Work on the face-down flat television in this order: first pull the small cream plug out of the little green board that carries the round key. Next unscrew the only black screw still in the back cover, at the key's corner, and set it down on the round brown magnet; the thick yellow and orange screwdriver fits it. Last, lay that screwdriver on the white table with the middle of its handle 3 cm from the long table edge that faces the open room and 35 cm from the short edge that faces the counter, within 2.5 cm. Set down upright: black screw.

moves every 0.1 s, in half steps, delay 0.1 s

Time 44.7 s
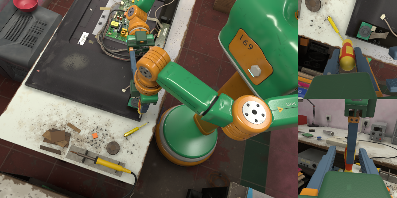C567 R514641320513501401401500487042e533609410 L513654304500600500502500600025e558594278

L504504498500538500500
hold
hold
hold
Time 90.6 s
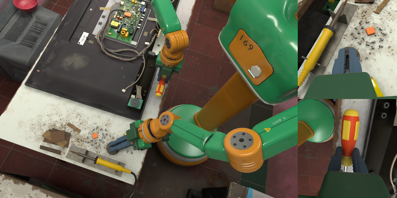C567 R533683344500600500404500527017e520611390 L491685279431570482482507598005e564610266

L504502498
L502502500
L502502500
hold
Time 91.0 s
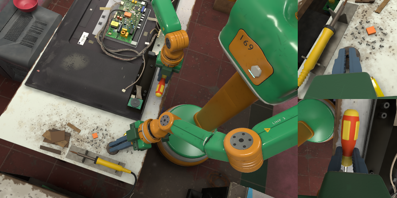C567 R533683344500600500404500527017e520611390 L491685278431570482482507598005e565611267

L502500500
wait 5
L504500500500500500512
hold
hold
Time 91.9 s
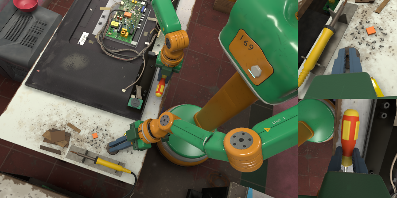C567 R533683343500600500404500527017e520611390 L491686279431570482482507598017e565611267

hold
L502494498
L502486498
R502504500 L504476500
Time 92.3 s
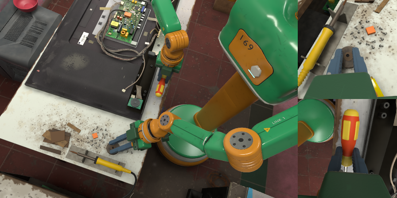C567 R533683344500600500404500527017e520611390 L491684279431570482482507598017e564610266

R504512498 L506462501
R506518499 L510450501502500500511
R506520499 L522438505506500501500
R506516499 L529434507508500501520
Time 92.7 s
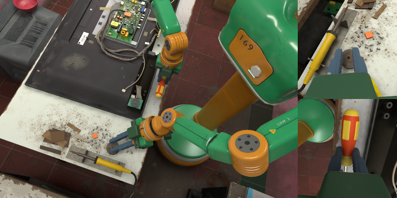C567 R534687344500600500404500527017e521613390 L493675279431571483482505598028e565602261

R504508498 L531438508508500501500
L525448507506500501500
L518464504504500500500
L510482503
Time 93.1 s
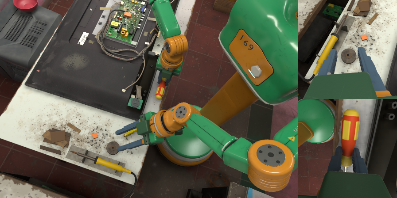C567 R534688343500600500404500527017e521613389 L497664281431571486482501598037e568595256

L506492501
L504498500500502500503
hold
L502500500
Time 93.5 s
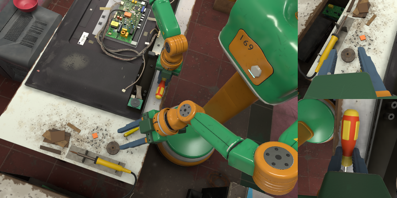C567 R534688343500600500404500527017e521613389 L498663281431571487482500598040e569594256

hold
hold
hold
R502500500
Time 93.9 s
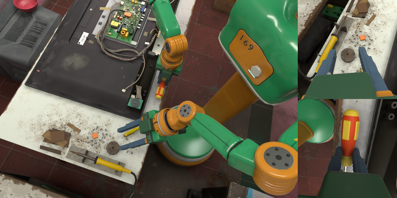C567 R534688343500600500404500527017e521613389 L498663281431571487482500598040e569594256

R500502502
R498504502
R498506500
R500506500
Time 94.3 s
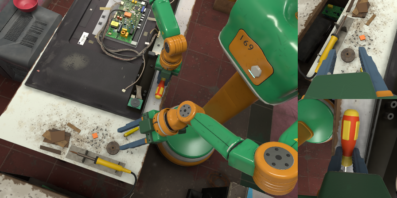C567 R533689344500600500404500527017e521613390 L498663281431571487482500598040e569594256

R502508500
R502500500
hold
hold
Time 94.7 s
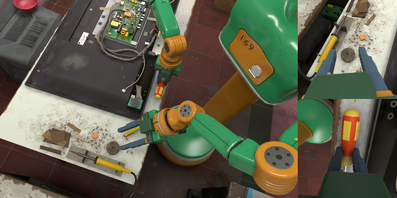C567 R533689344500600500404500527017e521613390 L498663281431571487482500598040e569594256

hold
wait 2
R502498500500500500513
hold
hold
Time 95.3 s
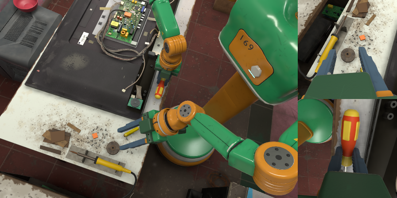C567 R533689344500600500404500527030e521613390 L498663281431571487482500598040e569594256

hold
R502496500
R502486500
R502466500
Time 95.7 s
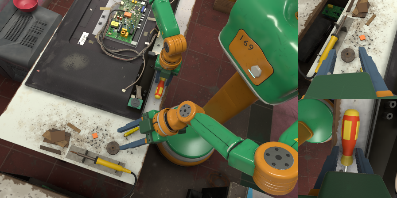C567 R533687344500600500404500527030e521613390 L498663281431571487482500598040e569594256

R500444500
R496428504500500500505
R483418510
R470422517502500500507
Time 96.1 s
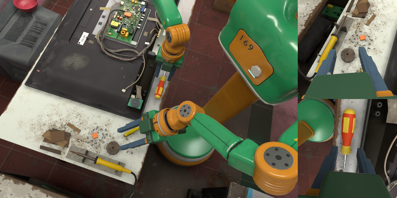C567 R531671345500600499404500528041e520606393 L498663281431571487482500598040e569594256

R461432522
R464450518502500500503
R474466513
R487480507
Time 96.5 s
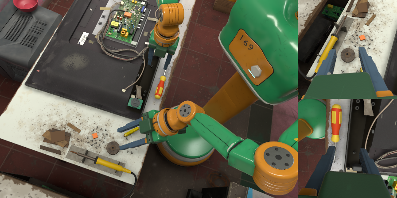C567 R524662348500600500404500528044e522599398 L498663281431571487482500598040e569594256

hold
R502498500
R502500500500500500500
hold
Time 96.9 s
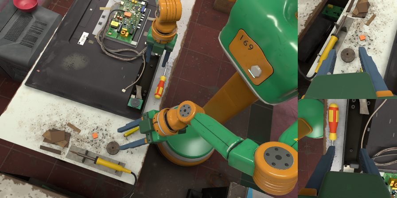C567 R524661349500600500404500528044e522599399 L498663281431571487482500598040e569594256

hold
hold
hold
hold
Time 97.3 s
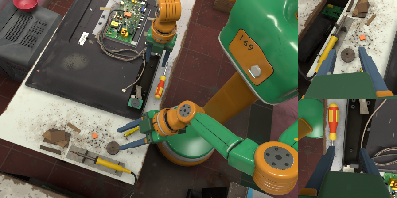C567 R524661349500600500404500528044e522599399 L498663281431571487482500598040e569594256

hold
hold
hold
hold
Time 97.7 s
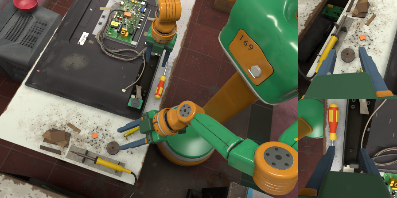C567 R524661349500600500404500528044e522599399 L498663281431571487482500598040e569594256

done
